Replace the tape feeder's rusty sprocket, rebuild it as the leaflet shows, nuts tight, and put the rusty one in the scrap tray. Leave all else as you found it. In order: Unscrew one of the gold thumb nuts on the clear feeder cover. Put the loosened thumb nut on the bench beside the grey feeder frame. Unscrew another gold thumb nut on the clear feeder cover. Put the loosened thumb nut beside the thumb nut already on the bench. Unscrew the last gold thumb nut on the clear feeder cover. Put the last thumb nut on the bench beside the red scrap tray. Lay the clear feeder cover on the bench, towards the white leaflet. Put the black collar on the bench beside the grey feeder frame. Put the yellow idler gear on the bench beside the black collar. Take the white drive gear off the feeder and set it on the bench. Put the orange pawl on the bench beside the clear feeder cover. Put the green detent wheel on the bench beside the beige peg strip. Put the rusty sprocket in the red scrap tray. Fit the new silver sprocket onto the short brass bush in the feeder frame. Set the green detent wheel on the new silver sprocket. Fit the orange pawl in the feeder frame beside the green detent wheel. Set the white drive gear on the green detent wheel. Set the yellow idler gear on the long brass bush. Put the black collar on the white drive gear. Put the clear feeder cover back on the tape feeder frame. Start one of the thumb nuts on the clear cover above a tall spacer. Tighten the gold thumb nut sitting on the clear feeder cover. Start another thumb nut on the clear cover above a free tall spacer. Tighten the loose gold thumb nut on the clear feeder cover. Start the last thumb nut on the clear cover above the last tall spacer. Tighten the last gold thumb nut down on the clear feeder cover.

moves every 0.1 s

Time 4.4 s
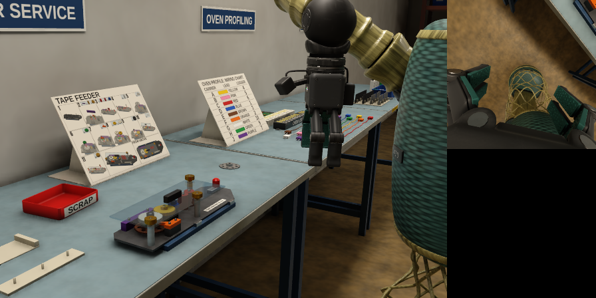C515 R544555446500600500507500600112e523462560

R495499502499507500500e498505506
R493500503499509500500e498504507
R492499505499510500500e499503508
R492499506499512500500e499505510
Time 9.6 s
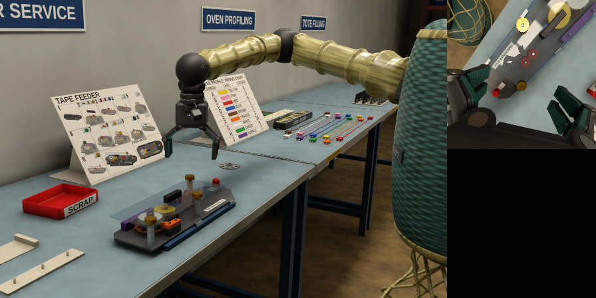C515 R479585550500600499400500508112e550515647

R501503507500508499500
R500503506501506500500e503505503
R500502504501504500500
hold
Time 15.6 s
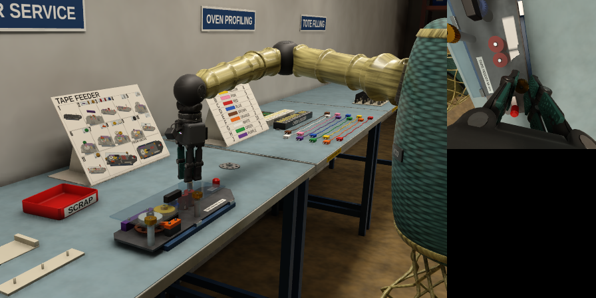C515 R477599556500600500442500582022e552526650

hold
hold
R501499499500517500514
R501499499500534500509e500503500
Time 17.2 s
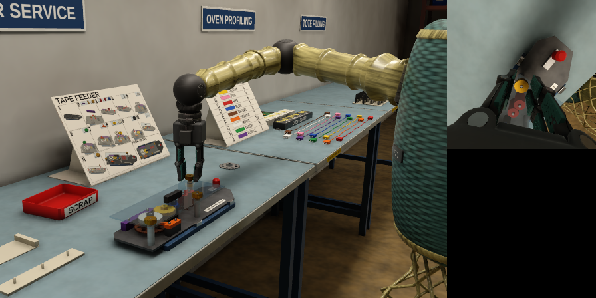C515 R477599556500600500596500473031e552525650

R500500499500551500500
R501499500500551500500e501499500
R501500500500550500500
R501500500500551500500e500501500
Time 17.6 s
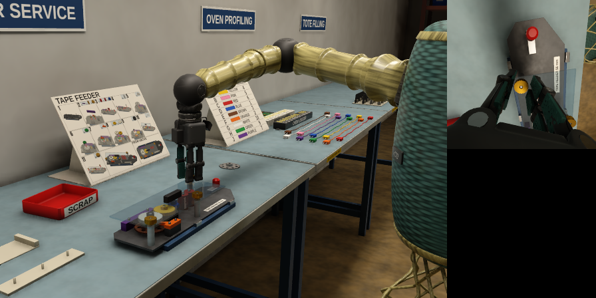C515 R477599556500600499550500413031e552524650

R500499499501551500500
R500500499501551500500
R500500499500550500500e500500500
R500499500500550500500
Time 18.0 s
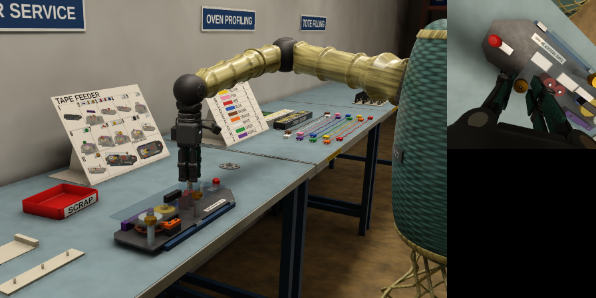C515 R477599556500600500475500403031e552523650

R500500500500551500500
R500500499500551500500e500500500
R500499499500551500500
R501499500500551500500
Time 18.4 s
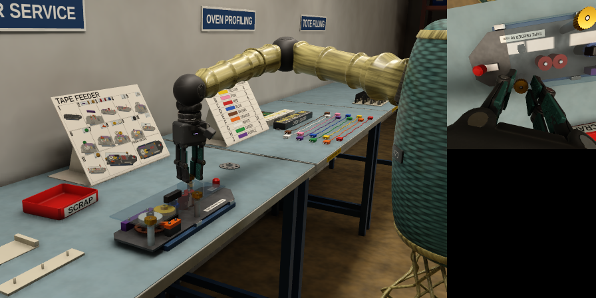C515 R477599556500600500414500449031e552523650

R500499500501550500500e500498500
R500500499501547500500
R500500499500542500500
R500499500500528500500
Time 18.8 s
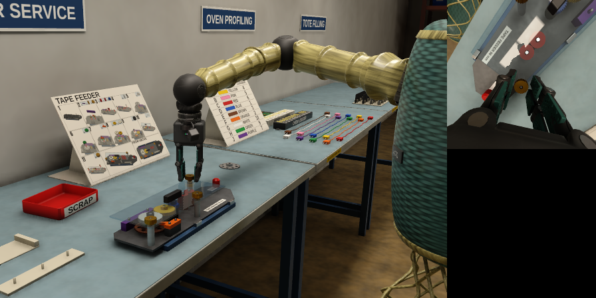C515 R477599556500600500401500513031e552521649

R501500500500511500500
hold
hold
R500499499500484500486e500505501
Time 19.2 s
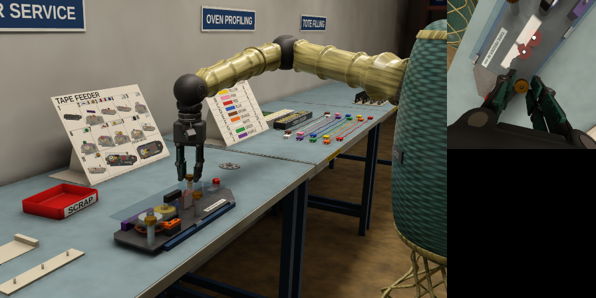C515 R477599556500600500401500514031e552521650

R500499499500466500500
R500500500500456500500
R500500500500452500500
R500499499500450500500e500502500
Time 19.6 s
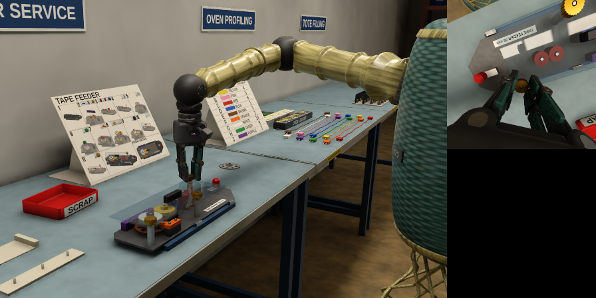C515 R477599556500600500414500449022e552522650

R500499499500449500500
R500499499500449500500
R500499499500449500493e500504501
R500499499500449500500
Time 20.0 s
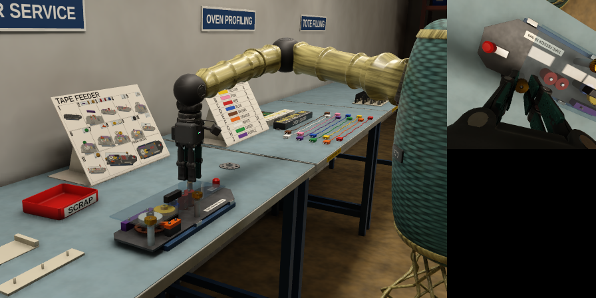C515 R477599556500600500475500403022e552523650

R500499499500449500504
R500499499500449500500
R500499499500449500500e501503501
R500499499500449500500
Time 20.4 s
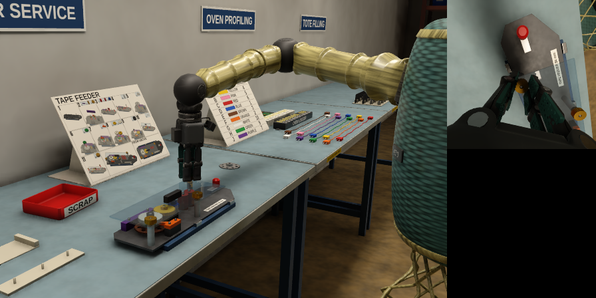C515 R477599556500600500550500413022e552524650

R500499499500449500500
R500499499500449499500e500503501
R500499499500449499500
R500499499500449500500
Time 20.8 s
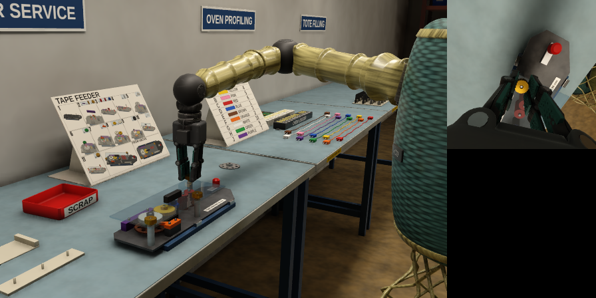C515 R477599556500600500596500473022e552524650

R500499499500449500500
R500499499500449500500e501503501
R500499499500450499500
R500499499500449499500
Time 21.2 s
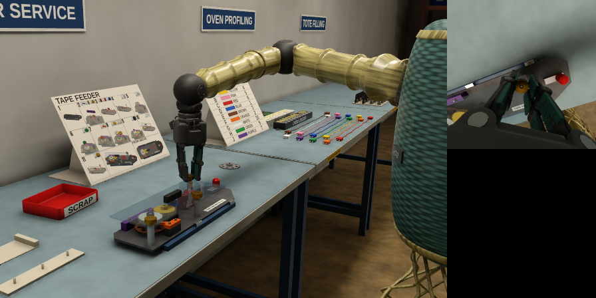C515 R477599556500600500588500548022e552525650

R500499499500449500500e500501500
R500499499500449500500
R500499499500449499500e500504501
R500499499500449499500
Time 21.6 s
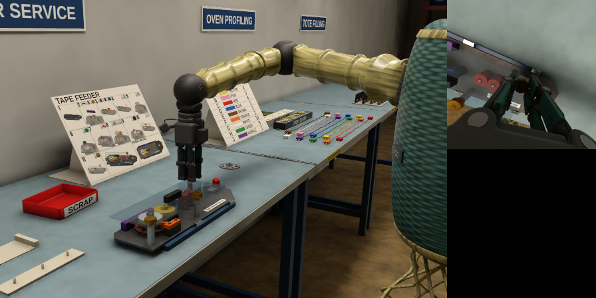C515 R477599556500600500528500596022e552526650

R500499499500449500500
R500499499500450500500
R500499499500453500500e500502500
R500499499500458500500
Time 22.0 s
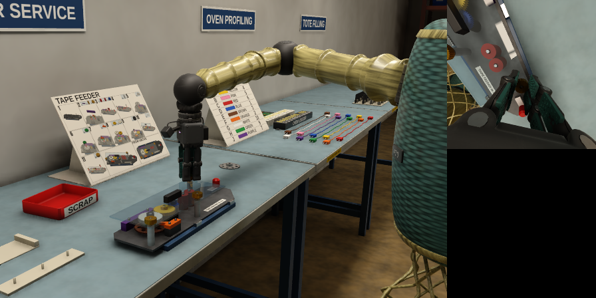C515 R477599556500600500457500590022e552526650

R500499499500472500500
R500499499500489500500
hold
hold
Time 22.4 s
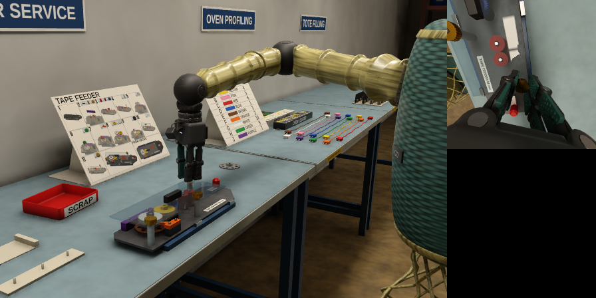C515 R477599556500600500442500581022e552526650

R500499499500517500515
R500499499500534500509
R500499499500543500500e500500500
R501500500500548500500
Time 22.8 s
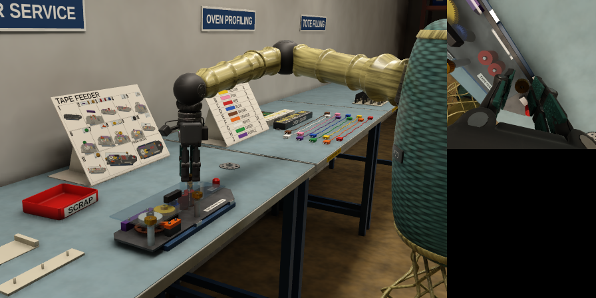C515 R477598556500600500490500599037e552525650

R501500500500551500500e500501500
R500500500500551500500
R500500500500550500504
R500500499500551500500e500500500
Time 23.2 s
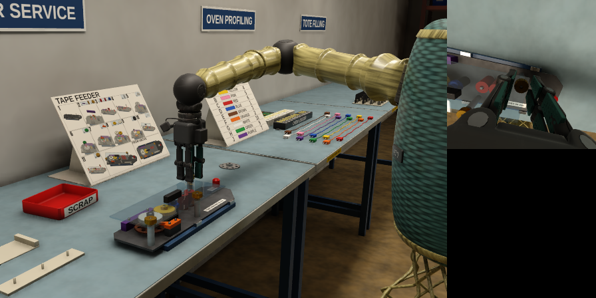C515 R477598556500600500562500578031e552525650

R500499499500551500500
R500500500500551500500
R500499500500551500500e500501500
R500499499500551500500
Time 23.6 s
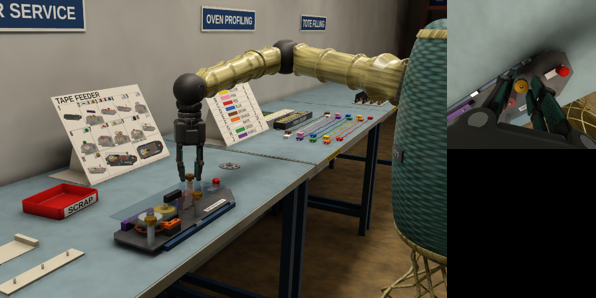C515 R477598556500600500599500511031e552525650

R500500499500551500500
R500500499500550500500
R500499499500551500500e500501500
R501499500500551500500
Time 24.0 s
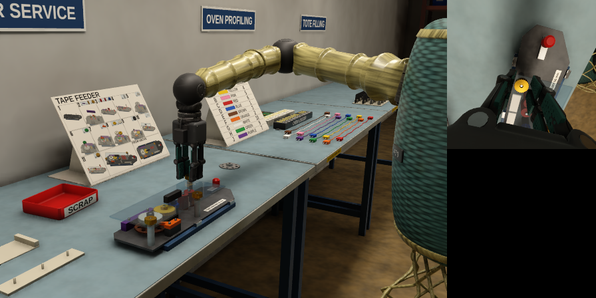C515 R477598556500600499579499439031e552524650

R501500500501551500500
R500500499501551500500
R500500499500551500500e500501500
R500500500500550500500
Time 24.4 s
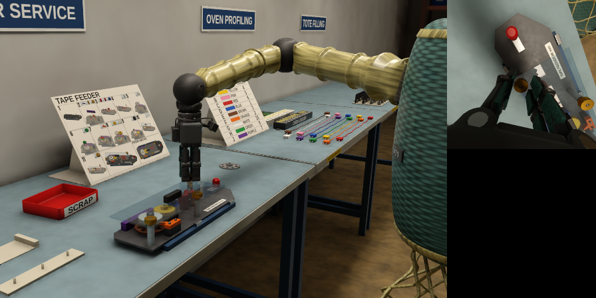C515 R477598556500600500513500401031e552523650

R501500500500550500500
R500499499500551500500
R500499499501551500500e500500500
R500499499501551500500
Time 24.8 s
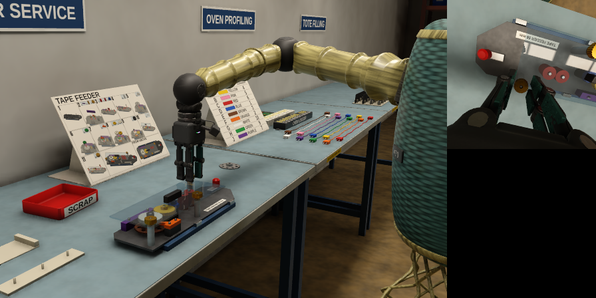C515 R477598556500600500440500420031e552523650

R500500500500551500500
R500499500500551501500
R501499499500550500500e500500500
R501500499500547500500
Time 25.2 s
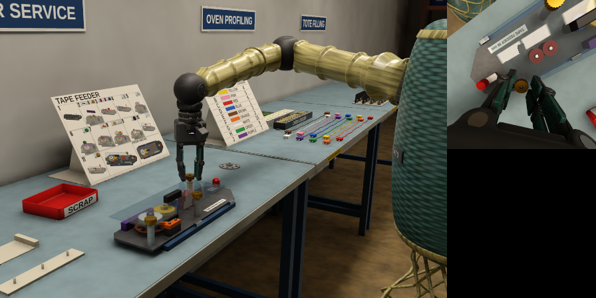C515 R477598556500600500401500484031e552522650

R500501500500542500500
R500500500500528500500
hold
R500499499500502500500
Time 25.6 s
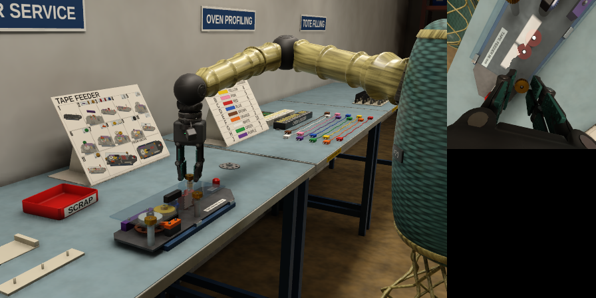C515 R477598556500600500402500517031e552521650

hold
R500500500500499500486
R500500500500488500500
R500500499500472500500e499503499
R500499499501460500500
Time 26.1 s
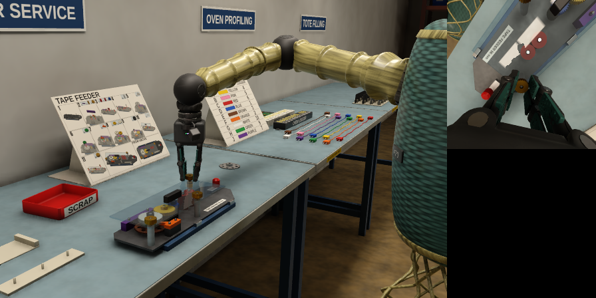C515 R477598556500600500400500497022e552521650

R500499499500453500500e500505501
R500499499500450500493
R500499499500449500504
R500499499500449500500
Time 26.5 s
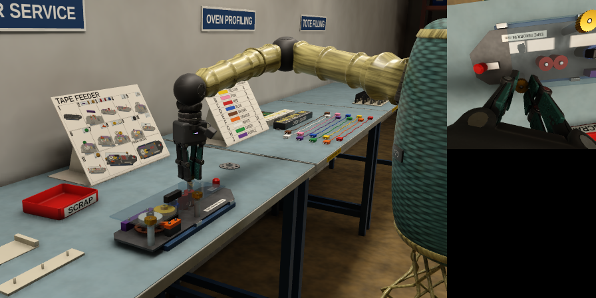C515 R477598556500600500428500430022e552522650

R500499499500449500500e501503501
R500499499500449500500
R500499499500449500500
R500499499500449500500e500501500
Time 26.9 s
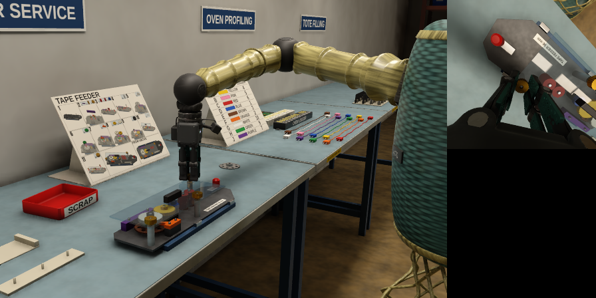C515 R477598556500600500498500400022e552523650

R500499499500449500500
R500499499500449500500e500504501
R500499499500449500500
R500499499500449500500
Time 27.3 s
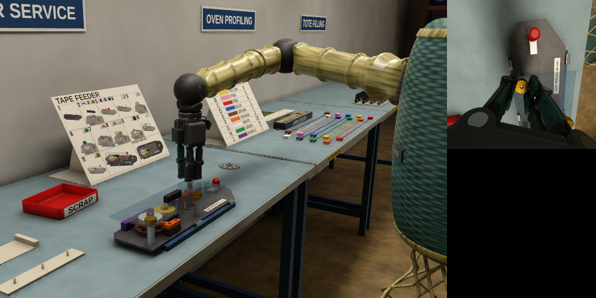C515 R477598556500600500569500427022e552524650

R500499499500449499500e500501500
R500499499500449499500
R500499499500449500500
R500499499500449500500e500504501
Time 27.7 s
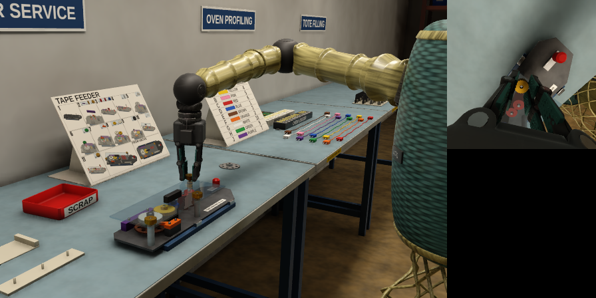C515 R477598556500600500600500496022e552524650

R500499499500449500500
R500499499500449500500
R500499499500449500500
R500499499500450499500e500502500
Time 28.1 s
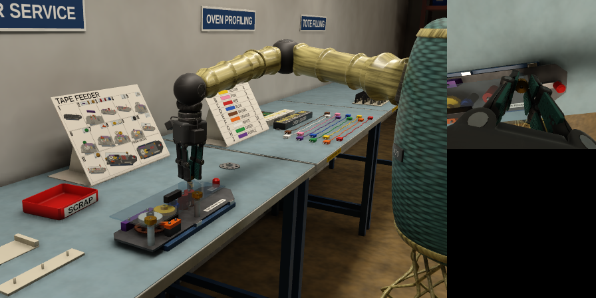C515 R477598556500600500574500567022e552524650

R500499499500450499500
R500499499500449500500
R500499499500449500500e500503501
R500499499500449500500
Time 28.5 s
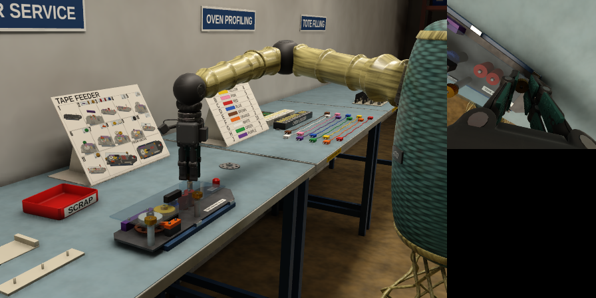C515 R477598556500600500506500600022e552526650

R500499499500451500500
R500499499500456500500
R500499499500468500500e501504501
R500499499500484500500
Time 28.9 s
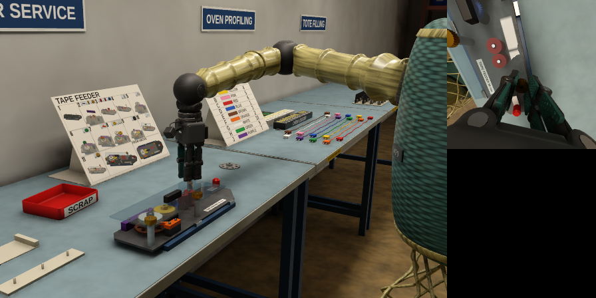C515 R477598556500600500445500584022e552526650

hold
hold
R500499499500517500515
R500499499500534500509
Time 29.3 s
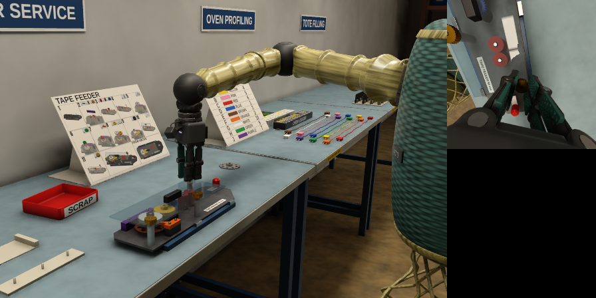C515 R477598556500600500450500587023e552526650

R500499499500544500500
R501500500500549500500
R501500500500550500500e501502501
R500500500500550500500
